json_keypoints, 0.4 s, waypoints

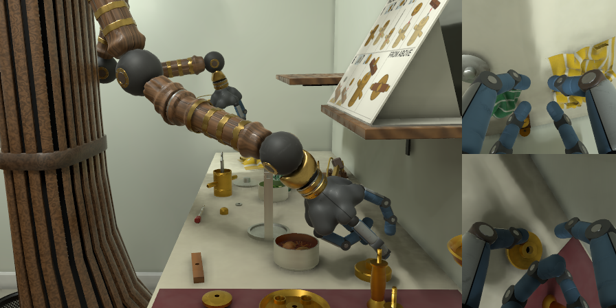R 763 -378 848, 66 22 -72, 32 -95 0, 50, tips 0 -35 179, 45 0 179, 0 35 179, 25 0 126. L 379 486 967, 24 20 -95, -72 70 -4, 44, tips 0 32 179, 32 0 179, 0 -31 179, -32 0 179. Camera 588 -1237 1209, -13 97 -19, 99 13 -2
{"right": {"points": [684.5, -404.5, 934.2, 751.9, -344.9, 847.5, 774.5, -411.1, 847.8], "thumb": [0.0, -34.7, 178.6], "index": [44.9, 0.0, 179.2], "middle": [0.0, 34.8, 178.9], "ring": [24.7, 0.0, 126.1]}, "left": {"points": [350.4, 462.0, 1081.5, 356.5, 507.7, 966.2, 402.1, 463.5, 968.7], "thumb": [0.0, 31.9, 178.9], "index": [31.5, 0.4, 179.3], "middle": [0.5, -31.3, 178.8], "ring": [-31.7, -0.1, 179.1]}}

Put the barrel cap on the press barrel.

{"right": {"points": [684.6, -405.6, 896.8, 752.0, -345.3, 810.5, 774.7, -411.3, 810.3], "thumb": [0.0, -35.2, 179.0], "index": [44.6, 0.0, 179.1], "middle": [0.0, 34.5, 178.7], "ring": [24.8, 0.0, 125.8]}, "left": {"points": [350.3, 461.9, 1081.6, 356.4, 507.6, 966.3, 402.1, 463.3, 968.8], "thumb": [0.0, 32.0, 178.9], "index": [31.6, 0.4, 179.2], "middle": [0.5, -31.4, 178.7], "ring": [-31.8, -0.1, 179.0]}}
